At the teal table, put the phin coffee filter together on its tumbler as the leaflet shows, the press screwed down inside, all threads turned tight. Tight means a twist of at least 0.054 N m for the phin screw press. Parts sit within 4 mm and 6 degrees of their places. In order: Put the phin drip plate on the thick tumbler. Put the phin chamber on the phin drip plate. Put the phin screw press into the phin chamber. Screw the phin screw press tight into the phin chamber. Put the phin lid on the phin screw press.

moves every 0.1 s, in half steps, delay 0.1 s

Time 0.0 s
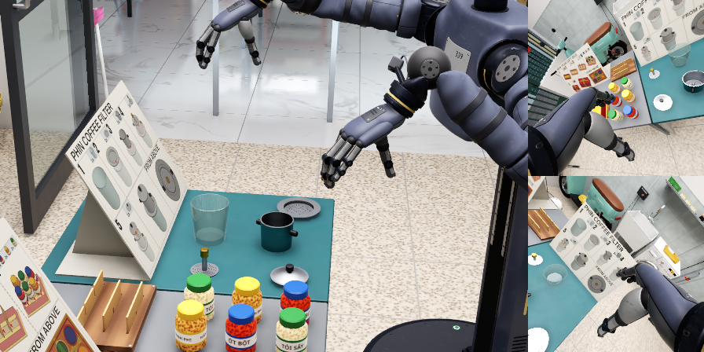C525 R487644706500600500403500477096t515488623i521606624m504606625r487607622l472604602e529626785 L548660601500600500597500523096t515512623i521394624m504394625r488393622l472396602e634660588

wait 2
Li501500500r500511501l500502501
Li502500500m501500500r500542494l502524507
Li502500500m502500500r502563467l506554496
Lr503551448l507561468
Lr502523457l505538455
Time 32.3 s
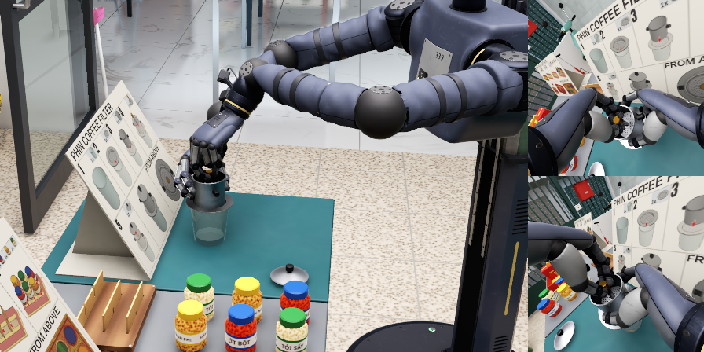C525 R479700663537548421409500458060t515510625i523585625m506584625r490543556l478542551e516667784 L479690663501600499594499534007t516465624i524444625m506443624r490457556l478458551e562639614

L501500498502596501500
L498498499503590499500
L498500499501586498500
L499500497500582500500t501483494
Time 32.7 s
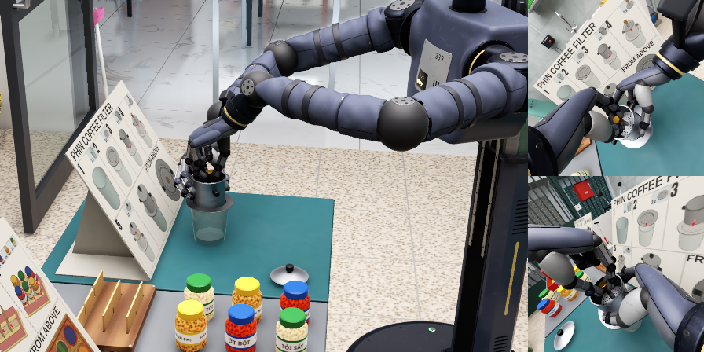C525 R479700663537548421409500458060t515510625i523585625m506584625r490543556l478542551e516667784 L479690662501600498596498473007t516465624i524444625m506442624r490457556l478458551e567640609

L498500499503584499500
L500500500503586499500e474522533
L500500500501588498500
Rt501537491 L500500500501582498500
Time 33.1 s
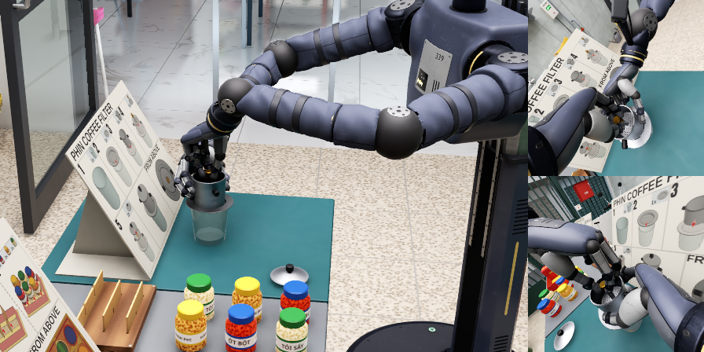C525 R478699663537548421409500458060t515510625i523585625m506584625r490543556l478542551e516667784 L479690662501600498556498417007t516465624i524444625m506442624r490457556l478458551e562645616

L499500502503570499500t500485495i498508497m500507497
L499500502501544498500t500493498i499504499m500503499
L500498500500518500500t500501500i500499500m500499500
L503496499t500502500i500498500m500498500
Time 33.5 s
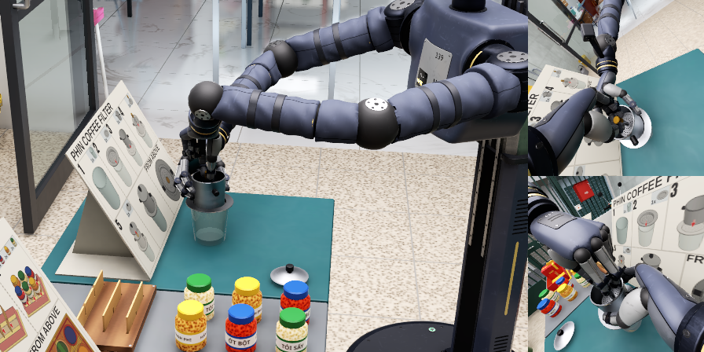C525 R478700664537548421409500458060t514510624i523585625m506584625r490543556l478542551e516667784 L478690662501600498519498402007t516465624i524443625m506442625r490457556l478458551e556645625

Lt500503500i500497500m500497500
Lt500504500i500497500m500497500
Lt500505500i500494500m500495500r500501502l500501501
L499500502r500502506l500501503
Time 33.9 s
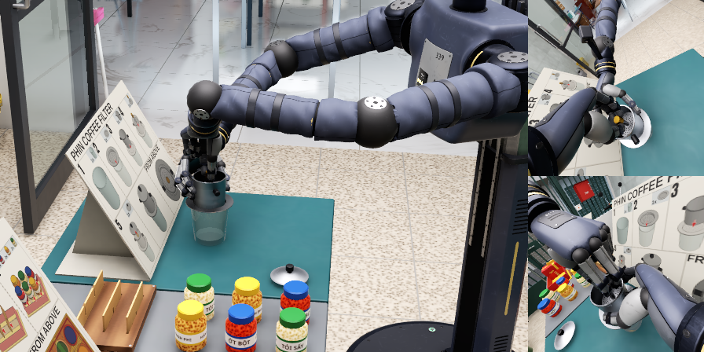C525 R479699663537548421409500458060t514510624i524585625m506584625r490543556l478542551e516667784 L479689662501600498517498401014t516468624i524440625m506439625r490457556l478458551e556645626

Lt499502500r500501504l500501503
Rt504537492i498482498m500480495 Lr500503504l501502506
L502500501500482500500r500502504
L501500503499458502500m501499500l501501504
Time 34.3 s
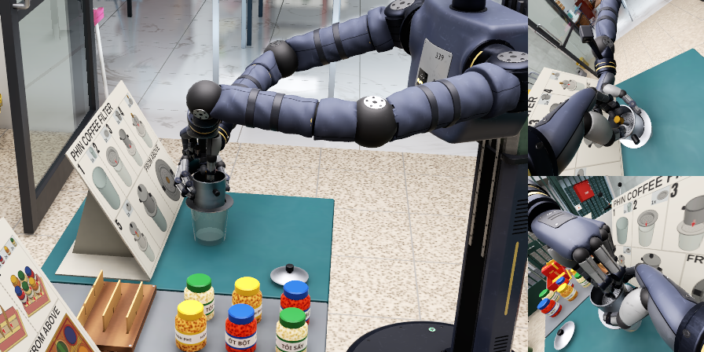C525 R479699663537548421409500458060t514510624i524585625m506584625r490543556l478542551e516667784 L479689662501600498517498401022t515472624i524435625m506435625r490459561l478460555e556645626

L502500501498436503500
L502498501498422503500r500500502l500500501
L502496501501414503500e537480448
L501496503501414503500r500499501
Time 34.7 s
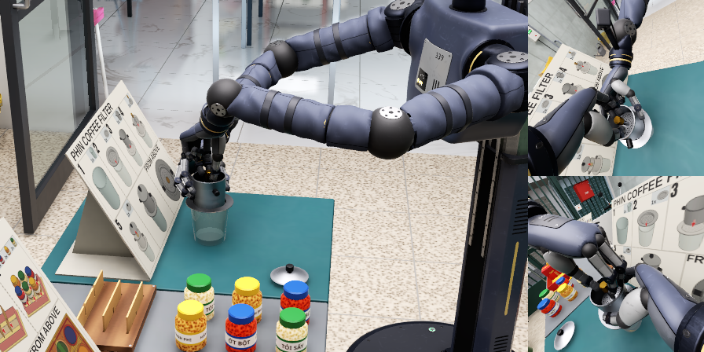C525 R479699663537548421409500458060t514510624i523585625m506584625r490543556l478542551e516667784 L479690662500600497556497418023t515472624i524435625m507434625r490461565l479461559e563646614

L502498504501418503500e517480478
L502500504501416503500e505514496
L499500502501408503500e489552519
L497500501501398503500t500498500i500502500m500502500e475556539
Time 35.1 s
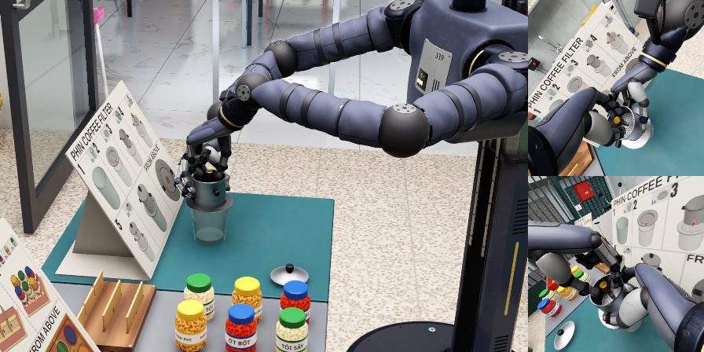C525 R479699663537548421409500458060t514510624i523585625m506584625r490543556l478542551e516667784 L479689663500600497597499474023t515472624i524435625m507434625r491460565l479461559e566647610

L498500499499390502500t500495500i500505500m500504500
L499500502499384502500m500504500
L499500502499380502500t500496500i499505500m500505500
L500502500499380502500t500496500i499505500m500505500
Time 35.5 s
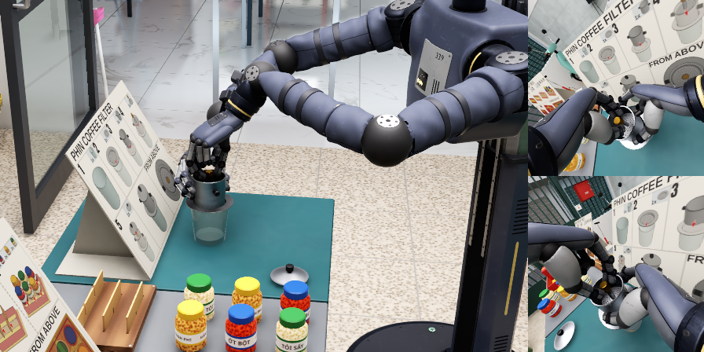C525 R479699663537548421409500458060t514510624i523585625m506584625r490543556l478542551e516667784 L478689663500600498585501552014t515468624i524439625m507438625r491460566l479461559e558651624

L502504501497398501500t500501500i500505500m500505500e454488591
L503504502498426499500i500505500m500505500e469470565
L503500499498476499500t501496499i500501499m499501499e486462520
L503498499499528497500t501488497i499503498m499504497r500500499l500500499
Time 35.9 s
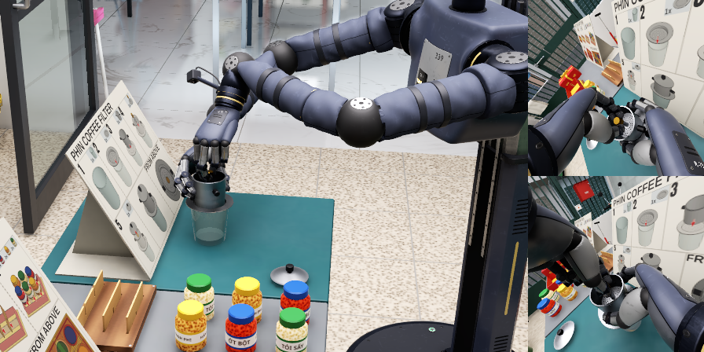C525 R478700664537548421409500457060t514510624i523585625m506584625r490543556l478542551e516667784 L478689663500600498539502592011t514468625i524444626m507441626r491460566l479461559e551648636

L504500498502572497500t502482494i498506497m499507496r500500497l501500497
L504500498502602497500i498508497m500508496
L504500498502616497500t501483494i498509497m500509496r500500497l501499497
L503500499501618498500t499484495r499500497l501500497
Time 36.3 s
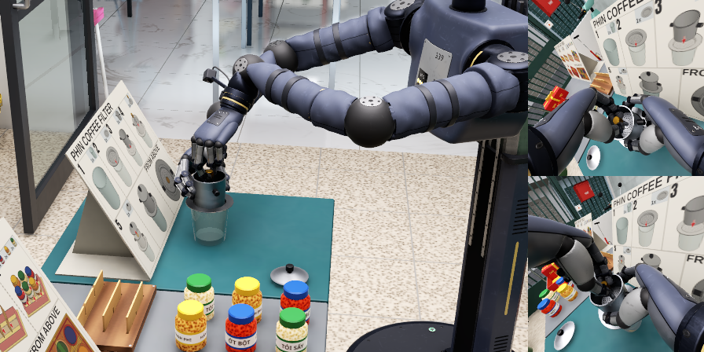C525 R478699663537548421409500458060t515510624i523585625m506584625r490543556l478542551e516667784 L479689663500600498575501566007t516464624i523444625m506442625r491460563l479461557e556646625

L500500500501612498500l500500498
L500498500501604498500r500500497l500500498
L499500497501596498500e522502474
Rt504537491 L499500497501592498500t499484494r500499497l500499498
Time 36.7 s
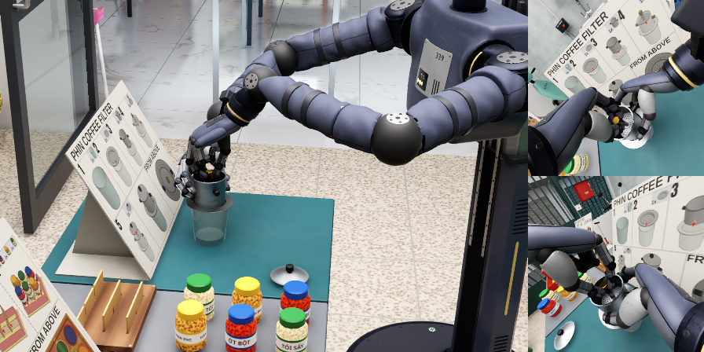C525 R479699663537548421409500458060t515510624i523585625m506584625r490543556l478542551e516667784 L479690663501600497600499490007t516465624i523444625m506441625r490460560l479461554e566648611

L499500497501590498500
L498500499503590499500
L498500499503592499500r500499499l500499499
L498500499501590498500t499488496i499506498m500506498
